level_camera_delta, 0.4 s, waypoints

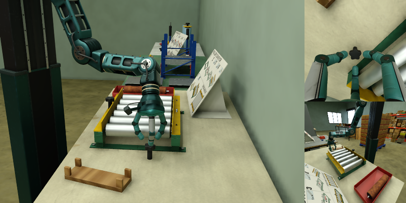R -3 469 998, -1 100 1, -9 -1 100, 46, tips 0 -31 152, 27 16 152, -28 16 153. Base. Camera 551, 0 32 95, 100 -1 0

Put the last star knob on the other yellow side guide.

R501529499499501499501t500499500i500500500m500500499 B500500500
